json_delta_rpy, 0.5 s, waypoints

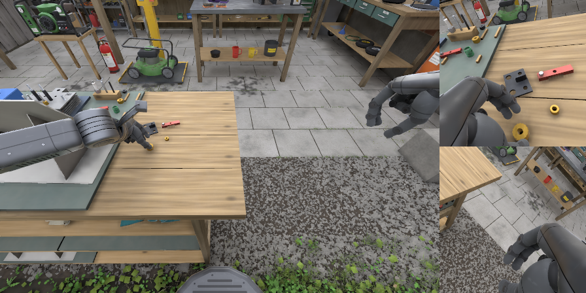R 376 -334 244, -1 0 -100, 97 26 0, 20, tips 15 30 124, 24 64 125, 7 64 125, -10 40 66, -21 39 59. L 523 250 42, 17 -30 -94, -86 -50 0, 36, tips 15 -21 125, 24 -72 125, 6 -72 125, -10 -40 66, -21 -39 59. Base. Head 0 45. Camera 100 -1 490, 66 0 -75, 0 -100 0

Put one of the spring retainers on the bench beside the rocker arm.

{"right": {"position": {"x": -0.2, "y": -0.1, "z": 0.0}, "thumb": {"thumb_x": 0.0, "thumb_y": -0.2, "thumb_z": 0.2}, "index": {"index_x": 0.0, "index_y": 0.1, "index_z": 0.0}, "middle": {"middle_x": 0.0, "middle_y": 0.1, "middle_z": 0.0}, "ring": {"ring_x": -0.1, "ring_y": 0.0, "ring_z": -0.2}, "little": {"little_x": -0.3, "little_y": 0.0, "little_z": -0.6}}, "left": {"position": {"x": -0.4, "y": 1.4, "z": -0.5}, "grip": 0.52, "thumb": {"thumb_x": 0.0, "thumb_y": 20.1, "thumb_z": 1.0}, "index": {"index_x": -4.0, "index_y": -22.6, "index_z": 1.3}, "middle": {"middle_x": -1.0, "middle_y": 25.2, "middle_z": -23.0}, "ring": {"ring_x": -0.1, "ring_y": -0.1, "ring_z": -0.4}, "little": {"little_x": 0.2, "little_y": 0.0, "little_z": 0.1}}}
